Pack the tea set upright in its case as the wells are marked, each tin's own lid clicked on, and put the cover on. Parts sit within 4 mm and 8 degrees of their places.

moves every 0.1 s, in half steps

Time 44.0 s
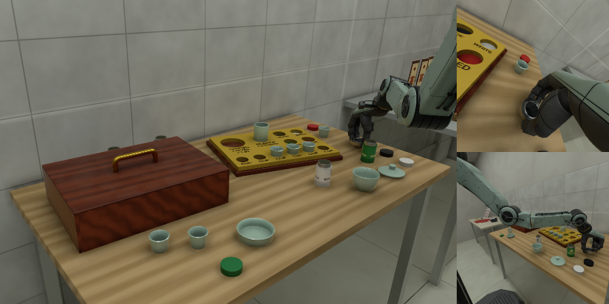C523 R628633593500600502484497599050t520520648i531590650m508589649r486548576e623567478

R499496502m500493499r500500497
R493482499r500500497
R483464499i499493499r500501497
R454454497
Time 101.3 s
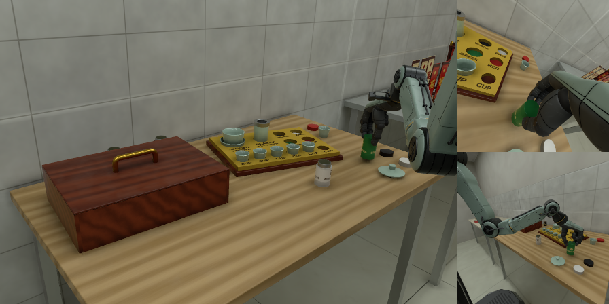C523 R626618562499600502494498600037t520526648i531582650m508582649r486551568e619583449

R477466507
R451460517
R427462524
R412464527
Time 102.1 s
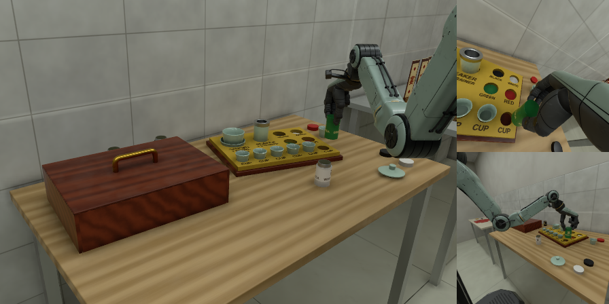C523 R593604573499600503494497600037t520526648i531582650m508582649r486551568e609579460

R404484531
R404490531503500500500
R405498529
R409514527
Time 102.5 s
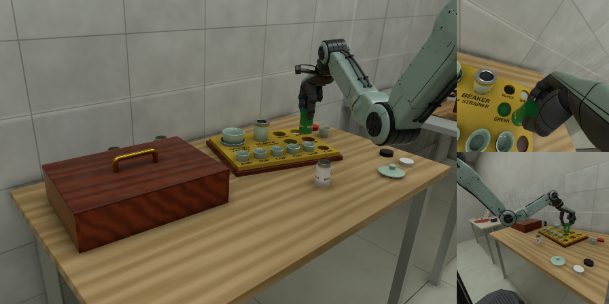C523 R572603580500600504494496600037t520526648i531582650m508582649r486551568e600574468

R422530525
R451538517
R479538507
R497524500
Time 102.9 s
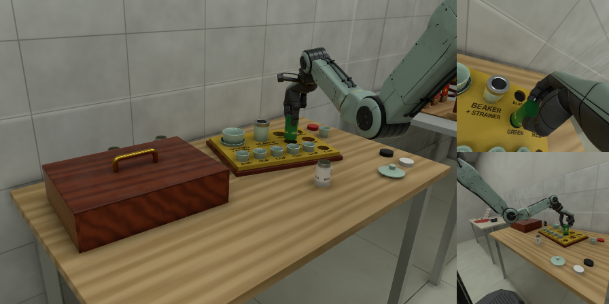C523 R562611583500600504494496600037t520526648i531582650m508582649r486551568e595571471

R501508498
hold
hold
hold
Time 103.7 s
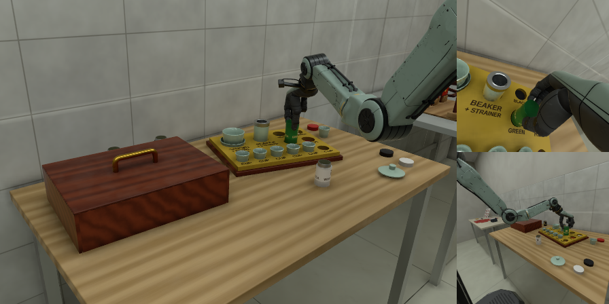C523 R563615583500600506494494600037t520526648i531582650m508582649r486551568e595572469

R500524500
R500514500
R500504500
hold
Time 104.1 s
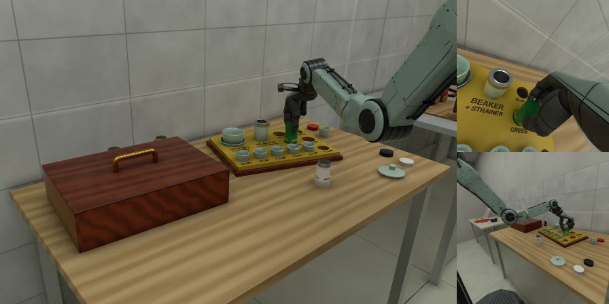C523 R563617583500600506494494600037t520526648i531582650m508582649r486551568e595572469

R500502500
hold
Rt502528493i498486496m499486495
Rt500510499i499495499m500495499
Rt500499500i500501500m501500500
Rm500501500
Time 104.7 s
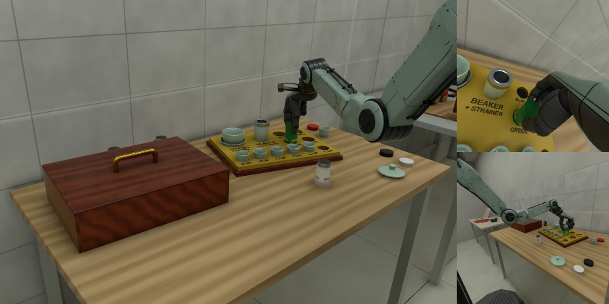C523 R563617584500600506494494600040t520524649i531583650m508583650r486551568e595572469

Ri500501500m500501500
Rt500500499i500501500m500501500
R500502500t500498500i500503500m500503500
Rt500495500i499508500m500507500r500499503
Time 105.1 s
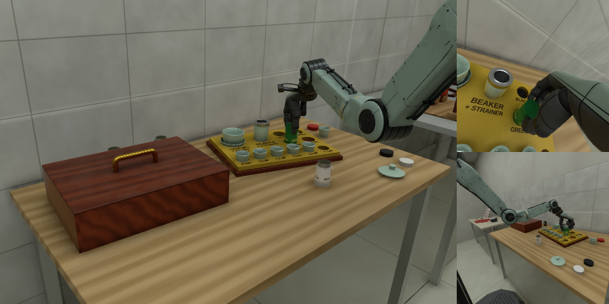C523 R563618583500600506494494600045t520522648i531586650m508586650r486551568e595572469

R500496500t500494501i499508500m500508500r500498507
R501476498t500497501m500505500r500497508
R507458498t499500500r500498508
R532456492t500502500
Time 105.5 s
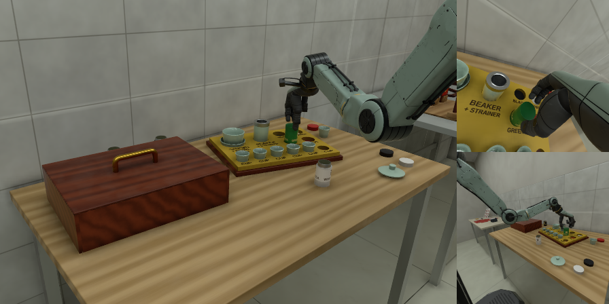C523 R564612583500600506494494600055t520518649i530593650m508592650r486548577e595572469

R561466484500502500500i500499500r500500503
R584488478497506500500t500501500r500500502
R595506473497508500500
R598514473498508499500
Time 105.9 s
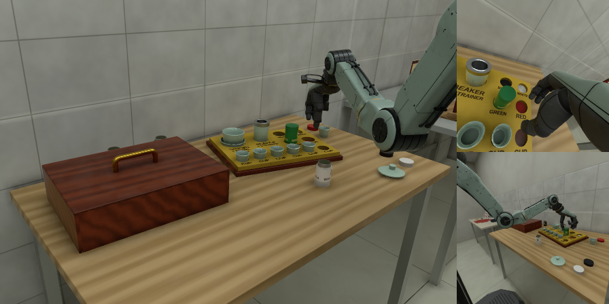C523 R583610578499600505499495600054t520519649i530592650m508592650r486548580e602576464

R598516473498510499500
R598516473498510499500
R596518472497510500500
R598516473497512500500
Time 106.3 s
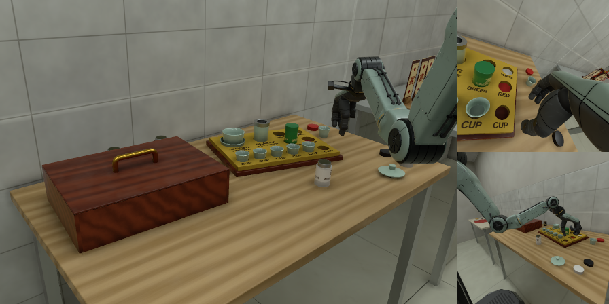C523 R605613572500600504506496600054t520520649i530592650m508592650r486548580e610580457

R598516473498512499500
R598516470498510499500
R598516473498510499500
R598516473498510499500
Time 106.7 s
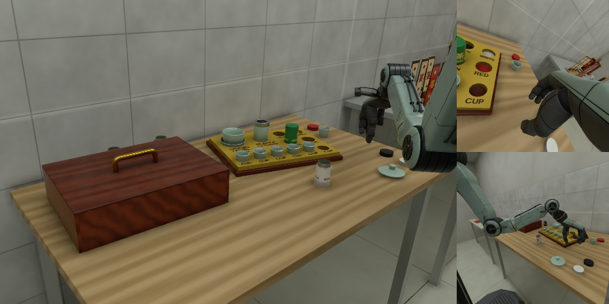C523 R627617566500600503514497599054t520520649i530592650m508592650r486548580e616583451

R598516473498510499500
R598516473498510499500
R596518472498510499500
R592528474500508500500
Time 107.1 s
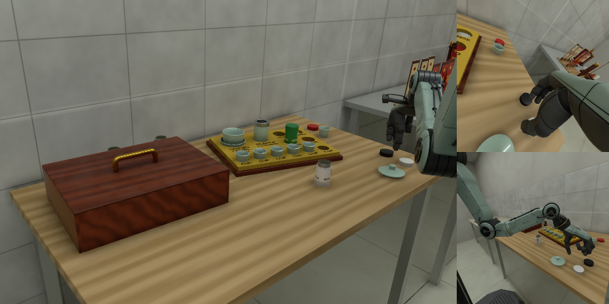C523 R648621559500600503521497598054t520520649i530592650m508592650r486548580e621584448

R581538478500506500500
R551542487
R523540493500502497500
R505524497
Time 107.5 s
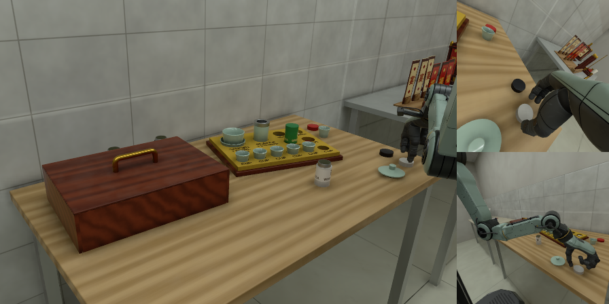C523 R658630557500600502524498597054t520520649i530592650m508592650r486548580e624584446

hold
hold
hold
hold
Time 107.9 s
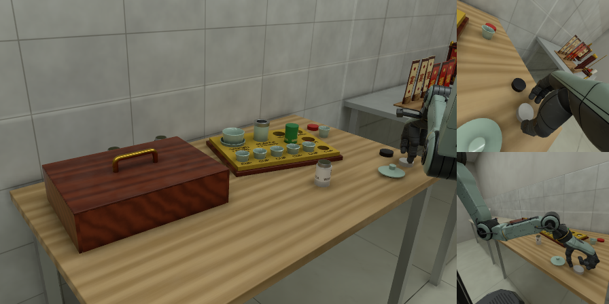C523 R658630557501600502524497597054t520520649i530592650m508592650r486548580e624584445

R497510500
R494520501
R497522500
R500520500
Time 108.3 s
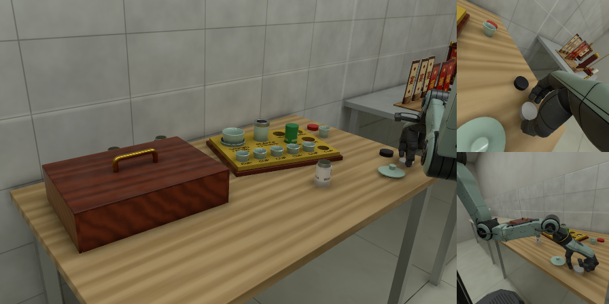C523 R657634557501600502524498597054t520520649i530592650m508592650r486548580e624584445

R500514500
R500508500
R498504499
hold
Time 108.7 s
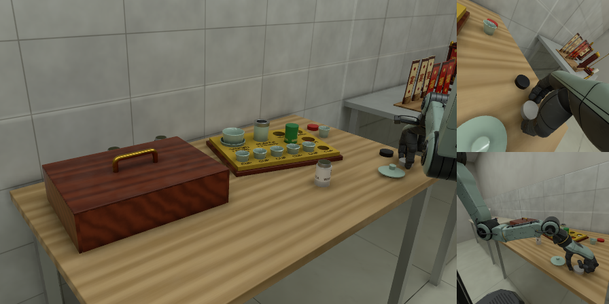C523 R657635557501600502524497597053t519520649i530592650m508592650r486548580e624584445

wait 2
R500502500t500503500i500495499m500496500
Rt500505500i500494499m500495500
Ri500494500m500495500
Rt500505500i500496500m500495500
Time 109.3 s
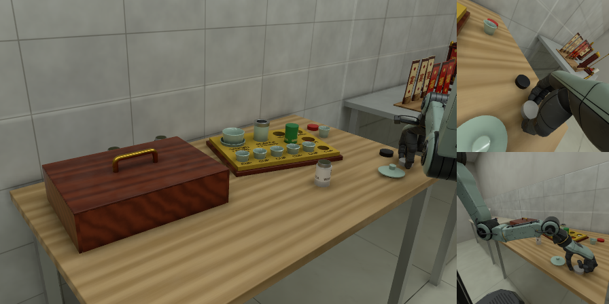C523 R657635557501600502524498597046t519522649i530586650m508588650r486548580e624584445

Rt500504500i500496500m500495500
Rt500505500i500495500m500495500
Rt500501500m500500499
Rt501514498i500495499m500494498r500501499
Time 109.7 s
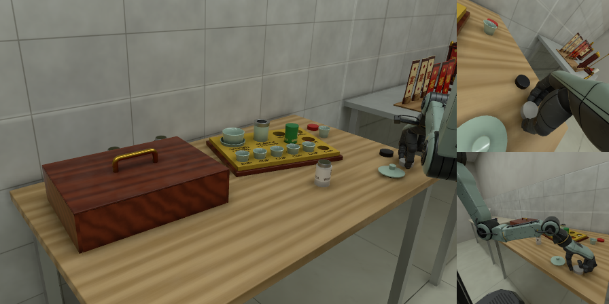C523 R657635557501600502524498597042t519522649i530583650m508585650r486548580e624584445

Rt502528493i499489497m499488496r500500496
Rt504539488i498484495m499483494
R498494499r500500496
R492476497t503537489i498482495m500481494r500500497
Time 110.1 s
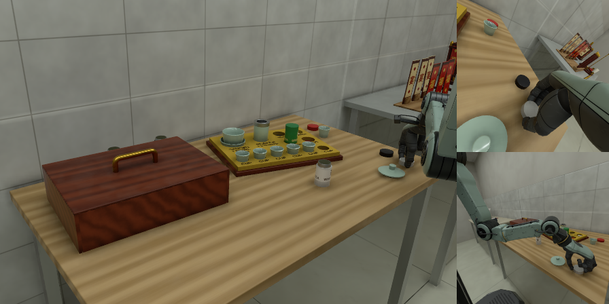C523 R657634556501600502524498597038t520526648i531583650m508584650r486548575e624584445

R474460487t502530492i498485496m500484495r500500497
R449454475500498500500t501526494i498487497m500486496r500501497
R428456466t502528492i498486496m499485495r500501497
R417462460500498500500t502532491i498485496m499483494r500501497
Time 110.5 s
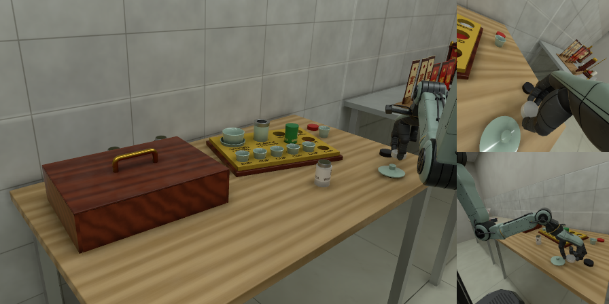C523 R645625551501600503523497597038t520526649i531582650m508584650r486549571e620586439

R413468459499496502500t503535489i498483495m499482493r500501497
R411472458499496502500t503537489i498482495m499481493r500501497
R411476458499496502500r500501498
R411478458499496502500m500481493r500502498
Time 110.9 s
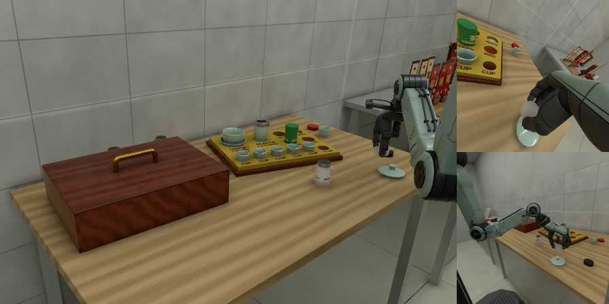C523 R625619541501600503520497598038t520526649i531582650m507584650r486551568e614588429

R411478458499496502500
R411478458499494502500
R410480456
R410480456499496502500
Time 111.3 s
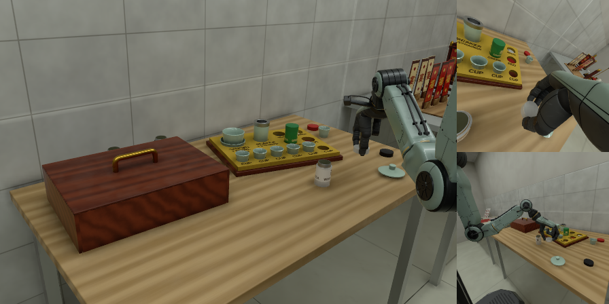C523 R606614531501600503517497598038t520526649i531582650m508584650r486552567e612589420

R411482458499496502500
R411484458499496502500
R411492458499496502500
R411498458
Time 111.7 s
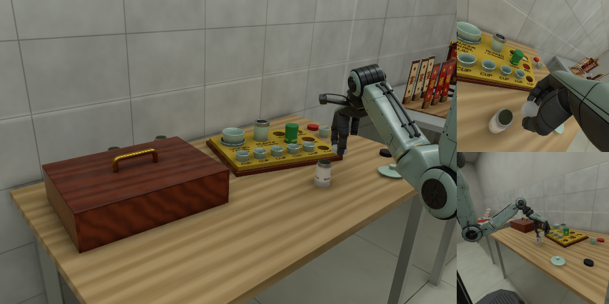C523 R586611522501600503515497599038t520526649i531582650m508584650r486552567e612589416

R428510466499498502500
R455522480
R479524491
R492512497t502534490i497483495m499482494
